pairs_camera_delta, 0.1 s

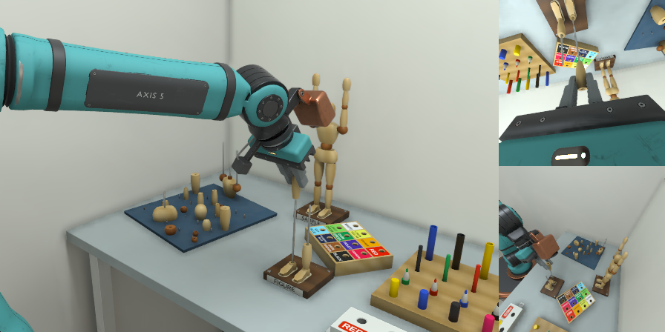R 91 25 971, 36 62 70, -77 -23 60, 18. Camera 577, 2 -94 -34

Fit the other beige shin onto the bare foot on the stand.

position x=-1 y=+7 z=+4 grip=-18
